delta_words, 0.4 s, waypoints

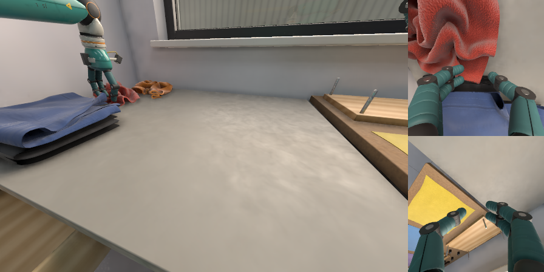R 269 -36 183, 10 97 22, -51 -14 85, 35, tips 0 -26 145, 12 26 147, -12 25 147. L -351 134 500, -12 99 3, 88 12 -45, 43, tips 0 31 145, 12 -29 147, -12 -30 147. Base. Head 14 32. Camera 978, 0 52 85, 100 0 0

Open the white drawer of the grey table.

R right 0 close 1t500500500i500500500m500500500 L right 7 down 8 near 3 tipaway 5 ccw 4 tipleft 11 close 15t500490498i500509498m500509498 B500500500 E500500
